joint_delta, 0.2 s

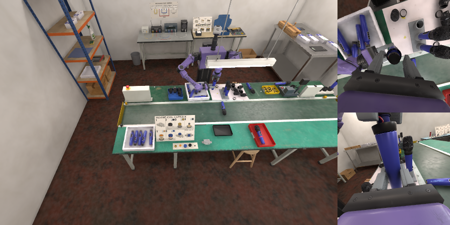R joints 78 53 71 100 28 -56 68, 460 -40 170, -4 100 -1, 100 4 0, 36. L joints 118 1 70 70 -11 -115 70, 466 -42 281, -21 10 -97, 50 87 -2, 54. Torso joints 724. Base. Camera 1938 -712 1481, -63 3 -77, 7 100 -2

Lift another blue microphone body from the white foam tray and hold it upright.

R501501500502500501500490 L543493511464575427527500 T499 B500500500
